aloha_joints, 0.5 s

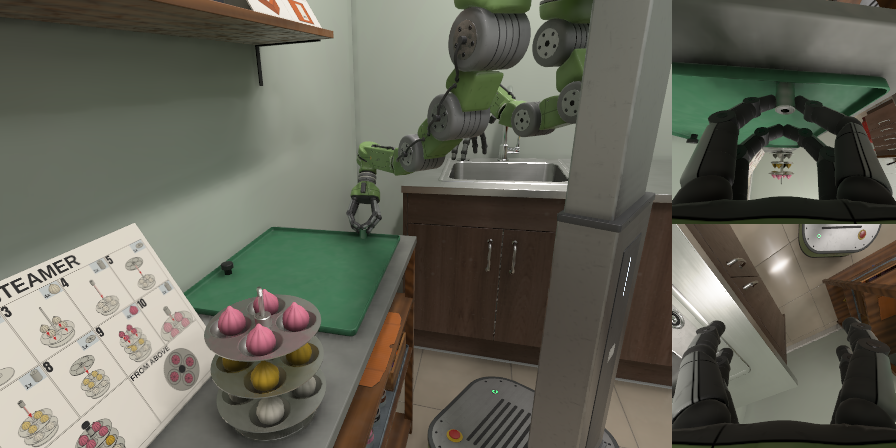R joints 24 -33 93 58 106 163 -8, 410 -343 211, 0 0 -100, 0 100 0, 126, tips 18 -74 147, 18 74 147, -18 74 147, -18 -74 147. L joints -21 29 14 44 89 156 161, 493 138 45, -31 51 -80, -85 -53 0, 16, tips 18 17 146, 18 -15 146, -18 -6 142, -18 5 142. Torso joints 759. Base. Camera -342 1002 490, 70 -63 -33, -68 -73 -5
[-0.365, 0.498, 0.250, 0.772, 1.557, 2.719, 2.809, 0.13, 0.018, 0.017, 0.146, 0.018, -0.015, 0.146, -0.018, -0.006, 0.142, -0.018, 0.005, 0.142, 0.418, -0.579, 1.629, 1.009, 1.854, 2.854, -0.135, 1.00, 0.018, -0.074, 0.147, 0.018, 0.074, 0.147, -0.018, 0.074, 0.147, -0.018, -0.074, 0.147, 0.759, 0.000, 0.000, 0.000]

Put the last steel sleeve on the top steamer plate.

[-0.334, 0.175, 0.808, 0.646, 1.363, 2.833, 2.496, 0.01, 0.018, -0.001, 0.139, 0.018, 0.009, 0.135, -0.018, 0.008, 0.136, -0.018, -0.007, 0.135, 0.417, -0.581, 1.631, 1.010, 1.853, 2.854, -0.135, 1.00, 0.018, -0.074, 0.147, 0.018, 0.074, 0.147, -0.018, 0.074, 0.147, -0.018, -0.074, 0.147, 0.759, 0.000, 0.000, 0.000]
